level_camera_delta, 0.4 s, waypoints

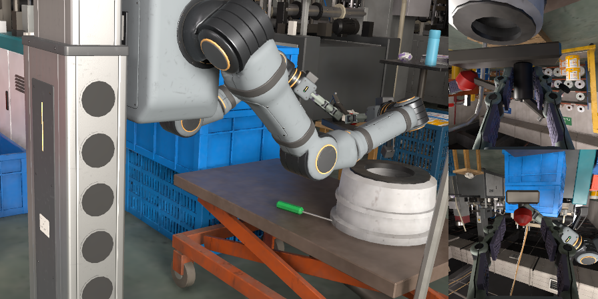R 376 274 1466, -24 26 94, -97 0 -25, 52. L 330 284 1595, 82 57 9, -12 2 99, 27. Camera 594, 1 25 97, 100 -6 0

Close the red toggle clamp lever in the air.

R489511540501501500500 L500498501499500499473
